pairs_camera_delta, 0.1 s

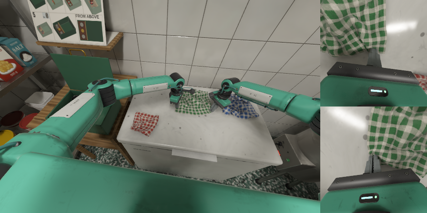R 349 21 795, -16 67 73, -45 -70 55, 2. L 115 -3 802, 13 66 74, -43 71 -56, 0. Base. Head 9 52. Camera 653, 0 -62 -79

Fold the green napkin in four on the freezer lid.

R: position x=+0 y=+2 z=+1 rotation rx=-0.2 ry=+0.0 rz=+0.0 grip=+3 | L: position x=-3 y=+4 z=-8 grip=+36 | base forward=+0 left=+0 turn_left=+0.0
